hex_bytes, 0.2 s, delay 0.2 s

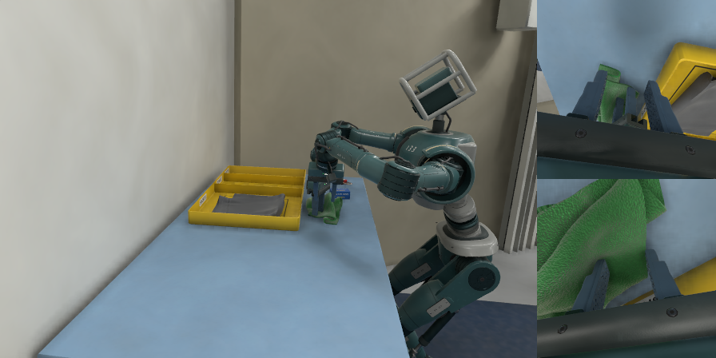R 197 528 1514, 0 100 0, -49 0 -87, 43. L 195 422 1347, 5 94 34, -99 -1 16, 44. Base. Camera 555, 1 26 96, 100 -2 0

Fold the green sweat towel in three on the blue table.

80080080A8008008009B680080080080080080098E800800800
